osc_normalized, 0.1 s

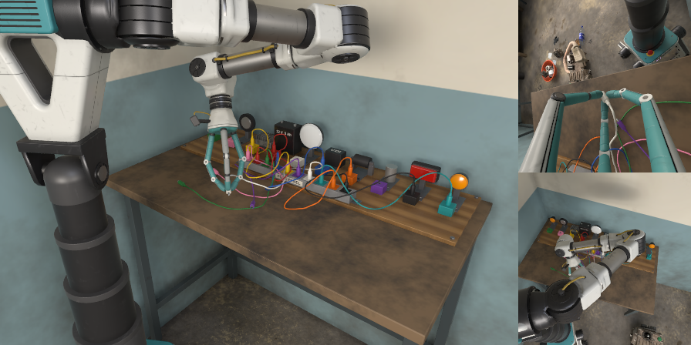R 228 -272 104, -50 -15 -85, 81 25 -53, 8, tips 0 -11 198, 8 5 198, -10 5 198. Base. Camera -655 -488 608, 88 13 -46, 14 -99 -1

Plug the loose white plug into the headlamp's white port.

[0.086, 0.013, 0.075, 0.003, -0.005, 0.044, 0.85, 0.000, 0.000, 0.000, 0.000, 0.000, 0.000, 0.000, 0.000, 0.000, 0.000, 0.000, 0.000]
